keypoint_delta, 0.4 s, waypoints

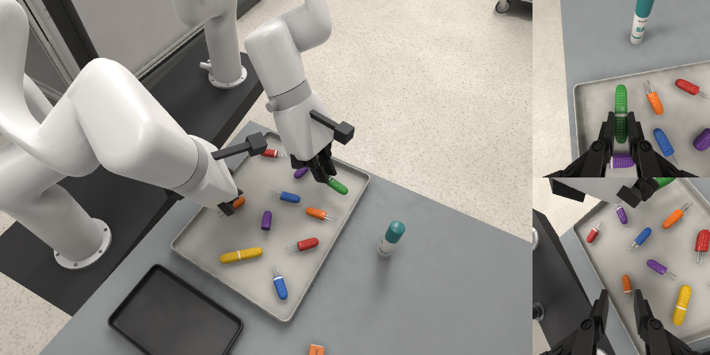R -89 502 352, 25 88 40, 42 27 -87, 34. L 92 551 419, 40 82 -41, -69 -2 -72, 17. Camera 1465, -3 81 59, 100 3 0

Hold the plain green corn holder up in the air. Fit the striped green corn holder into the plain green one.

R471532512524507480541484486 L499523496515503518490503496
